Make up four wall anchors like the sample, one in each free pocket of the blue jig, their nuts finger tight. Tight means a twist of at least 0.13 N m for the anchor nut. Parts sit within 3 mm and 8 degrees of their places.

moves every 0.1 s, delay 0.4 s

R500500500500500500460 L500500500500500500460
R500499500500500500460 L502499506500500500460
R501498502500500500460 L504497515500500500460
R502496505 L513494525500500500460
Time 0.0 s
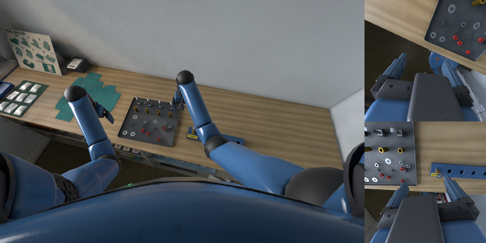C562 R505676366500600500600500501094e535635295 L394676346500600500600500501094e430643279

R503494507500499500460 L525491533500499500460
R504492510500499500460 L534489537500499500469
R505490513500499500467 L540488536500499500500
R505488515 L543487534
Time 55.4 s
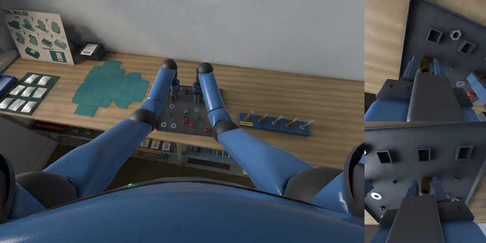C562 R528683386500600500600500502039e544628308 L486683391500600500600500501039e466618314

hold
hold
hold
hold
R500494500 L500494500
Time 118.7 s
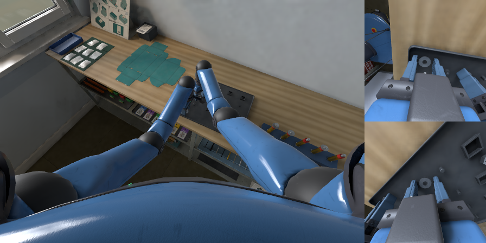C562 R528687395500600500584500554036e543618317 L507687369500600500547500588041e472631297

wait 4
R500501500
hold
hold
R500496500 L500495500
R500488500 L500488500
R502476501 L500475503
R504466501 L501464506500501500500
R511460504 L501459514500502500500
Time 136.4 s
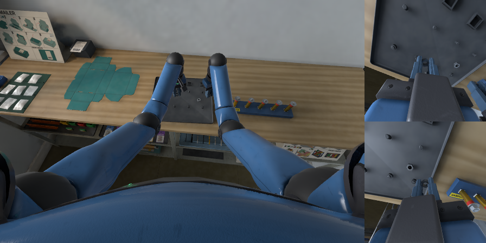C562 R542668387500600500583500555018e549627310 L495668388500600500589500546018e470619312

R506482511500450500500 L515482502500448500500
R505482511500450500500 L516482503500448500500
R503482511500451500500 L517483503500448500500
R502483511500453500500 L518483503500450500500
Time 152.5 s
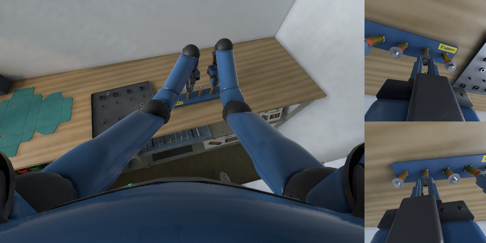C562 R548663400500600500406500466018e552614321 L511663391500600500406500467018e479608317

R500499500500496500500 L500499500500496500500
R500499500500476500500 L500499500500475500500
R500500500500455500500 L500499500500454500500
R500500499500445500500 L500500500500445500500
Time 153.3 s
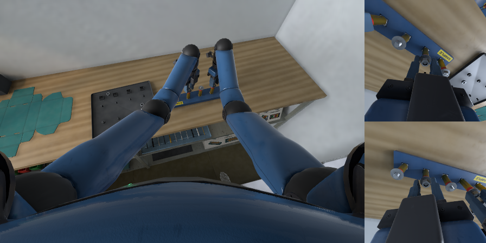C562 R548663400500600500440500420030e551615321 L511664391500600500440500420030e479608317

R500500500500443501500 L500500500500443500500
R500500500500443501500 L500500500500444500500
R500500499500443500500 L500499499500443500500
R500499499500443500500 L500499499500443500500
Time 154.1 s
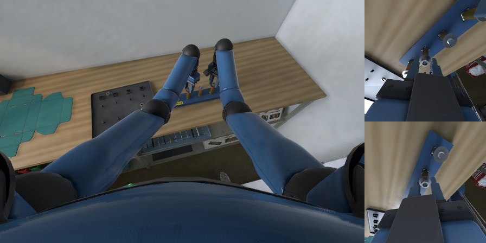C562 R548663400500600500589500454030e552615321 L511663390500600500589500454030e479608317

R500499500500443500500 L500500500501443500500
R500500500500443500500 L500499499501443500500
R500500499500444500500 L500499499500443499500
R500500499500443500500 L500500500500443499500
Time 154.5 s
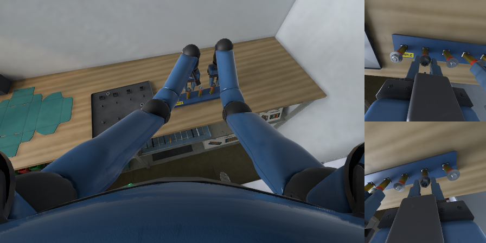C562 R548663400500600500592500539030e552615321 L511664391500600500592500539030e479607318

R500500500500443500500 L500500500500444500500
R500499500500443500500 L500499500500443500500
R500499500500443500500 L500499500500443500500
R500500500500443500500 L500500499500443500500
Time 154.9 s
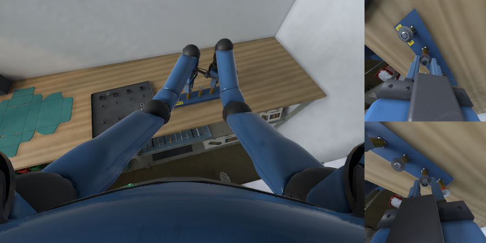C562 R548663400500600500529500596030e552615321 L511664391500600500529500596030e479608317

R499500500500447500470 L500500499500447500470
R499499499500468500500 L500500500500468500500
R500499499500489500500 L500499500500489500500
hold
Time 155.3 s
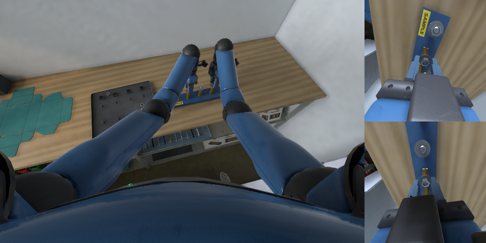C562 R548663400500600500446500584030e552614321 L511663391500600500446500584030e479608318

hold
hold
R500500500500504500500 L500500500500504500500
R500500500500524500500 L500500500500524500500
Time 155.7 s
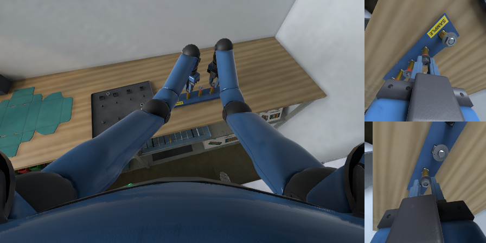C562 R548663400500600500424500565019e552615321 L511663391500600500424500565018e479608317

R500500500500546500500 L500500499500546500500
R500500500500555499500 L500500500500555500500
R500500500500557499500 L500500500500557500500
R500500500501557500500 L500500500500557500500
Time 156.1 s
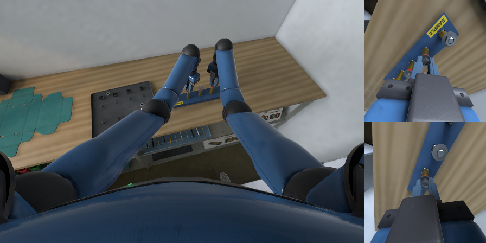C562 R548663400500600500429500570018e552615321 L511663391500600500429500570018e479607318

R501500500501557500500 L500500500500557500500
R501500500500557500500 L500500500500557500500
R500500500500557499500 L500500500500557500500
R500500500500557499500 L500500500500557500500
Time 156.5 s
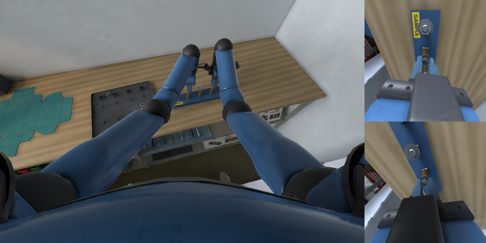C562 R548663400500600500515500599018e552615321 L511664391500600500515500599018e479607318

R501500500500557499500 L500500500500557500500
R501500500501557499500 L500500500500557500500
R501500500501557499500 L500500500500557500500
R501500500500557500500 L500500500500557500500
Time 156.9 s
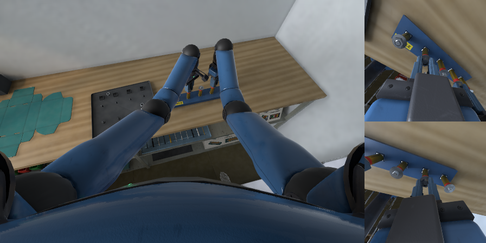C562 R548663400500600500585500552018e552614321 L511664391500600500585500552018e479607318

R501500501500557500500 L500500500500557500500
R501500500500557499500 L501500500500557500500
R501500500501557499500 L501500500500557500500
R501500500501557499500 L501500500500557500500
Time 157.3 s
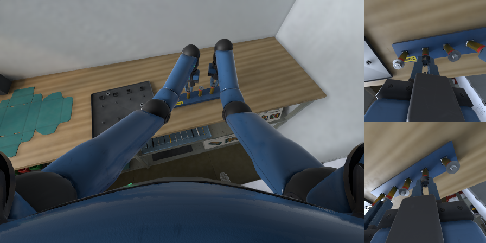C562 R548663400499600500595500468018e552615321 L511664391500600500595500468018e479608318

R501500500500557499500 L501500500500557500500
R500500500500557499500 L500500500500557500500
R500500500500557499500 L500500499500557500500
R501500500500557500500 L500500499500557500500
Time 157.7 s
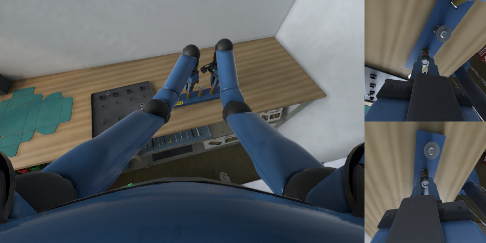C562 R548664400500600500547501412018e552615321 L511664391500600500546500411018e479608318

R501500500501557500500 L501500500500557500500
R501500500501557499500 L501500500500557500500
R500500500501553499500 L500500499500553500500
R500500500500533499500 L500500499500533500500
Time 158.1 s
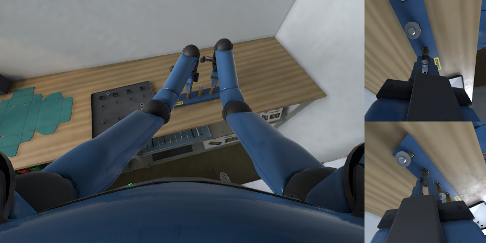C562 R548664400500600499452499412018e552614321 L511664391500600501452500412018e479608317

hold
R501500500501502500500
hold
hold
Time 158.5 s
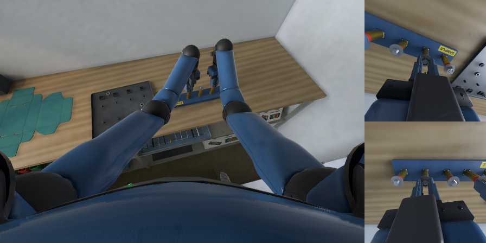C562 R548664400500600500406500465018e552614321 L511664391500600501406500465018e479608317

R500500500500500499512 L500500500499500500512
hold
hold
R501500500
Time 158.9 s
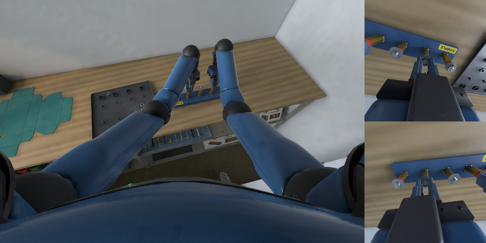C562 R548664400499600500406499467018e552615321 L511664391500600501406500466018e479608317

hold
hold
R500499500500496500500 L500499500500496500500
R499499500500475500500 L500499500500476500500
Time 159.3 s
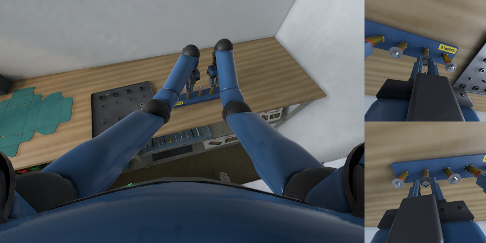C562 R548664400500600500406500467030e552615321 L511664391500600500406500466023e479608318

R500500500500454500500 L500500500500455500500
R500500499500445500500 L500500499500445500500
R500500499500443500500 L500499499500443500500
R500500500499443500500 L500499500500443500500
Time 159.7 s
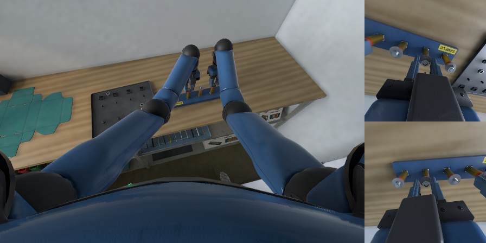C562 R548664400500600500412500452030e552615321 L511664391500600500412500452030e479607318

R500499500499443500500 L500500500500443500500
R500499500500443500500 L500500500500443500500
R500500500500443501500 L500500499500443500500
R500500499499443500500 L500499499500443500500
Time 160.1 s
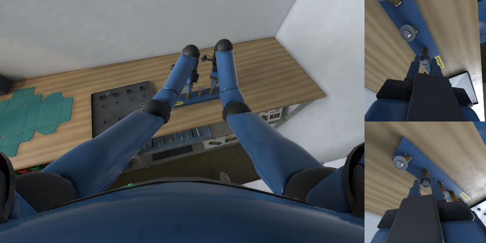C562 R548664400500600500479500402030e551615321 L511664391500600500479500402030e479608318

R500499499500443500500 L500500500500443500500
R499499500500443500500 L500500500500443500500
R500500500500444500500 L500499500500443500500
R500500500499443500500 L500499500500443500500
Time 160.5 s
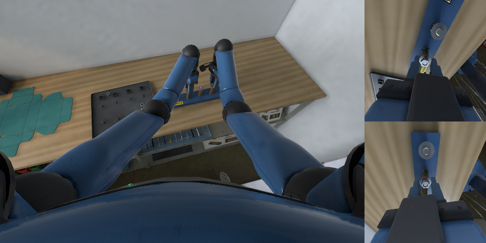C562 R548664400500600500561500421030e552615321 L511664390500600500561500421030e479608317

R500500499499443500500 L500500499500443500500
R500499500500443500500 L500500499500443500500
R500499500500443500500 L500500500500443500500
R500499499500443500500 L500499500500443500500
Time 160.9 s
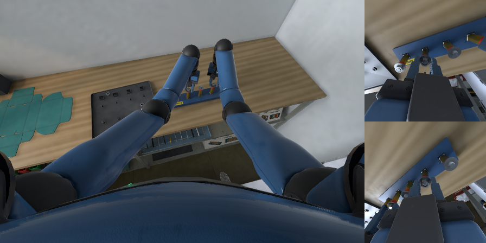C562 R548664400500600500600500496030e552615321 L511664391500600500600500496030e479608318

R500500499500443500500 L500499500500443500500
R500500500500443500500 L500499500501443500500
R500500500499443500500 L500500500501443500500
R500499500499443500500 L500500499500443499500
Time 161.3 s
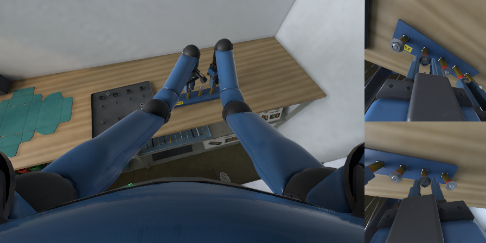C562 R548664400500600500567500574030e551615321 L511664391500600500567500574030e479607318

R500499500500443500500 L500500499500444499500
R500499500500443500500 L500500500500444500500
R500500499500447500470 L500499500500447500470
R500500499500468500500 L500499500500467500500
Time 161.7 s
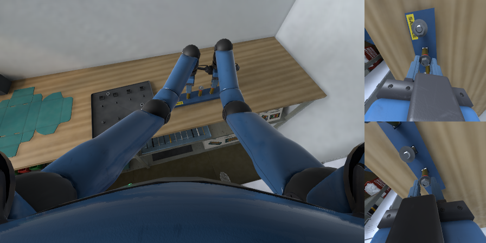C562 R548664400500600500486500599030e551614321 L511664391500600500486500599030e479608317

R500500500500489500500 L500500499500489500500
hold
L500500500500500500500
hold
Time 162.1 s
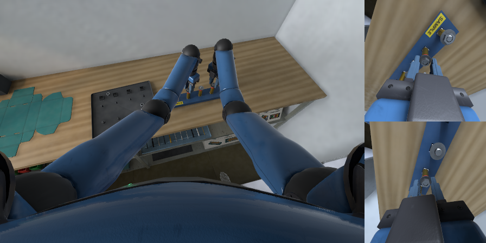C562 R548664400500600500425500566029e551615321 L511664391500600500425500566030e479608317

R500500500500504500500 L500500500500504500500
R500500500500524500500 L500500500500524500500
R500500500501546500500 L500500500500546500500
R500500500501555500500 L500500500500555500500
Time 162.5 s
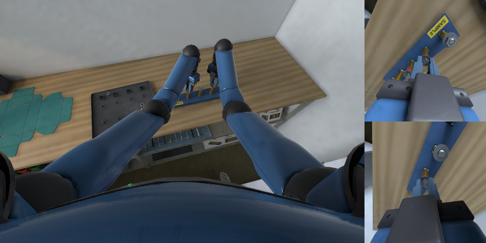C562 R548664400501600500424500565018e551614321 L511664391500600500424500565018e479608317

R500500500501557500500 L500500500501556500500
R500500500500557500500 L500500500501557500500
R500500500500557500500 L500500500500557500500
R500500500501557500500 L500500500500557500500
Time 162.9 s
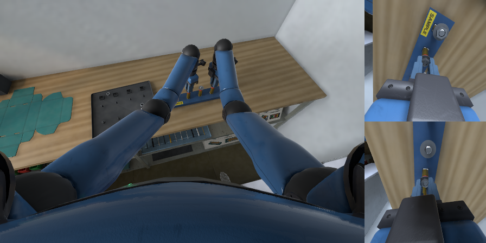C562 R548664400500600500472500596018e551615321 L511664391500600500472500596018e479607318

R500500500501557500500 L500500500500557500500
R501500501501557500500 L500500500500557500500
R501500501500557499500 L501500500500557500500
R501500500500557499500 L501500500500557500500
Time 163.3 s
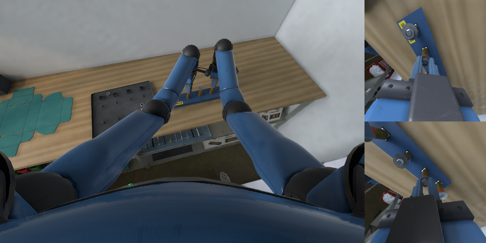C562 R548664400500600500555500583018e552615321 L511664391500600500555500583018e479608317

R501500500501557499500 L501500500500557500500
R501500500501557499500 L500500500500557500500
R501500500500557499500 L500500500500557500500
R501500500500557499500 L500500500500557500500
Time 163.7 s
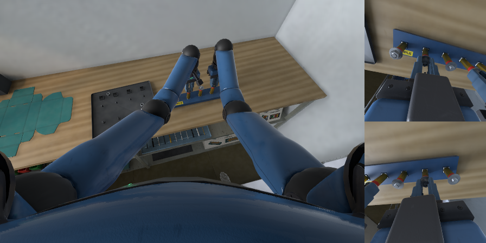C562 R548664400500600500599500511018e552614321 L511664391500600500599500511018e479608318

R501500500500557499500 L501500500500557500500
R501500500501557499500 L501500500500557500500
R501500500501557499500 L501500500500557500500
R501500500500557499500 L500500499500557500500
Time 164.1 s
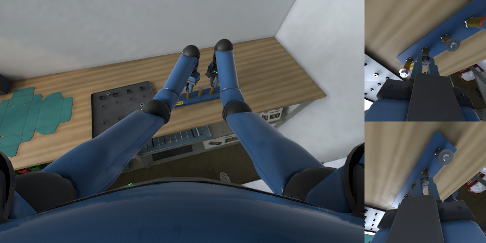C562 R548664400500600500573500431018e552614321 L511664391500600500572501431018e479608317

R501500500500557500500 L500500499500557500500
R501500500501557500500 L500500500499557500500
R500500500501557499500 L500500500499557500500
R500500500500557499500 L500500499500557500500
